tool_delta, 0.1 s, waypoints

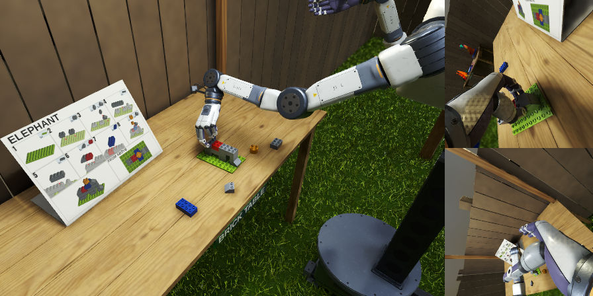R 375 252 1210, -79 -7 -61, -58 41 70, 96, tips 15 -12 123, 21 106 124, 4 106 125, -13 107 122, -28 104 102. L -45 671 892, 23 96 -15, 54 0 84, 25, tips 14 -26 124, 24 -66 125, 6 -67 125, -10 -42 56, -22 -42 51. Base. Camera 735, 0 62 79, 100 0 0

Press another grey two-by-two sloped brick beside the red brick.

R500502502500500500500 L504500513500500501486t504467488i498517495m500515494r500500500l500500500 B500500500
